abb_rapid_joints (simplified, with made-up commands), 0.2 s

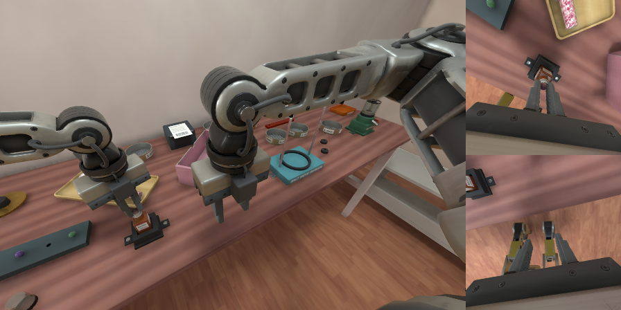R joints 109 35 -95 128 -74 85 -98, 300 -90 173, 0 0 -100, 18 -98 0, 43. L joints 104 33 -108 106 -81 78 -83, 420 112 108, 0 0 -100, 47 -88 0, 12. Torso joints 363. Base. Camera 121 -29 449, 74 -26 -62, -33 -94 0
T_ROB_R: MoveAbsJ [108.9,35.4,-94.6,128.5,-73.7,85.4,-98.4], v10, fine, tool0;
T_ROB_R: g_MoveTo 43.4;
T_ROB_L: MoveAbsJ [104.4,33.4,-107.6,105.7,-80.9,77.6,-82.6], v10, fine, tool0;
T_ROB_L: g_MoveTo 12.5;
Set_torso [363.3];
Set_base [0.0,0.0,0.0];

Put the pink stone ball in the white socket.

T_ROB_L: g_MoveTo 9.2;
Set_base [-0.1,-0.1,0.0];
